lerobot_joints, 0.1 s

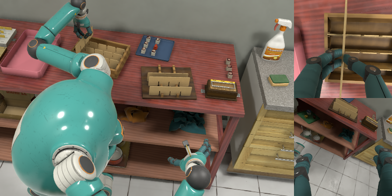R joints 68 52 -15 116 104 -80 36, 439 -54 1027, -2 80 -60, 86 32 40, 126, tips 0 -75 146, 12 74 147, -12 74 147. L joints -54 27 93 107 -100 103 -68, -120 667 962, 0 21 -98, 98 -19 -4, 0, tips 0 7 145, 12 -7 147, -12 -7 146. Torso joints 412. Base. Camera 282 -751 1998, -2 70 -72, 99 9 7
{"right_j1.pos": 67.8, "right_j2.pos": 52.5, "right_j3.pos": -14.7, "right_j4.pos": 116.3, "right_j5.pos": 103.5, "right_j6.pos": -80.4, "right_j7.pos": 36.3, "right_grip.pos": 100, "right_thumb_x.pos": 0.0, "right_thumb_y.pos": -74.9, "right_thumb_z.pos": 145.6, "right_index_x.pos": 11.5, "right_index_y.pos": 73.6, "right_index_z.pos": 146.7, "right_middle_x.pos": -11.5, "right_middle_y.pos": 73.6, "right_middle_z.pos": 146.7, "left_j1.pos": -54.1, "left_j2.pos": 27.2, "left_j3.pos": 93.5, "left_j4.pos": 107.5, "left_j5.pos": -99.6, "left_j6.pos": 102.7, "left_j7.pos": -68.4, "left_grip.pos": 0, "left_thumb_x.pos": 0.0, "left_thumb_y.pos": 6.7, "left_thumb_z.pos": 144.8, "left_index_x.pos": 11.5, "left_index_y.pos": -7.2, "left_index_z.pos": 146.6, "left_middle_x.pos": -11.5, "left_middle_y.pos": -7.2, "left_middle_z.pos": 146.0, "t1.pos": 412.3, "forward.pos": 0.0, "left.pos": 0.0, "turn_left.pos": 0.0}

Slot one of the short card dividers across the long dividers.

{"right_j1.pos": 67.8, "right_j2.pos": 52.5, "right_j3.pos": -14.7, "right_j4.pos": 116.3, "right_j5.pos": 103.5, "right_j6.pos": -80.4, "right_j7.pos": 36.3, "right_grip.pos": 100, "right_thumb_x.pos": 0.0, "right_thumb_y.pos": -74.9, "right_thumb_z.pos": 145.6, "right_index_x.pos": 11.5, "right_index_y.pos": 73.6, "right_index_z.pos": 146.8, "right_middle_x.pos": -11.5, "right_middle_y.pos": 73.6, "right_middle_z.pos": 146.8, "left_j1.pos": -54.1, "left_j2.pos": 27.0, "left_j3.pos": 93.1, "left_j4.pos": 108.6, "left_j5.pos": -100.5, "left_j6.pos": 102.5, "left_j7.pos": -67.3, "left_grip.pos": 0, "left_thumb_x.pos": 0.0, "left_thumb_y.pos": -15.4, "left_thumb_z.pos": 131.8, "left_index_x.pos": 11.5, "left_index_y.pos": 13.1, "left_index_z.pos": 136.2, "left_middle_x.pos": -11.5, "left_middle_y.pos": 10.7, "left_middle_z.pos": 136.3, "t1.pos": 412.3, "forward.pos": 0.1, "left.pos": 0.0, "turn_left.pos": 0.0}
